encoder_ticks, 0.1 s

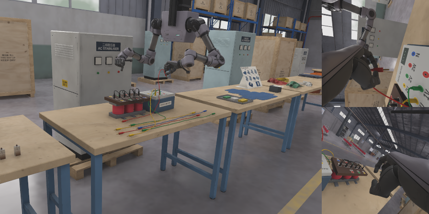R joints -3 13 113 62 -51 -45, 512 -172 285, 43 43 -80, 61 51 60, 10, tips 16 29 109, 22 64 109, 5 44 74, -11 40 66, -27 37 59. L joints -15 35 126 93 -65 -110, 372 178 291, 58 -47 -67, 39 88 -27, 1, tips 15 -34 109, 22 -55 109, 5 -46 62, -12 -43 56, -28 -40 50. Torso joints 710. Base. Camera 1904 1472 552, -74 -63 -26, -66 75 7
2017,2195,3329,2756,1471,1540,10,16,29,109,22,64,109,5,44,74,-11,40,66,-27,37,59,1873,2449,3476,3103,1303,797,1,15,-34,109,22,-55,109,5,-46,62,-12,-43,56,-28,-40,50,710,0,0,2048

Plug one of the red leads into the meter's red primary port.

2017,2195,3329,2758,1471,1540,9,15,30,108,22,64,109,5,44,74,-11,40,66,-27,37,60,1893,2371,3386,3086,1256,685,0,17,-41,106,22,-49,106,5,-46,62,-12,-43,55,-28,-41,50,710,0,0,2048
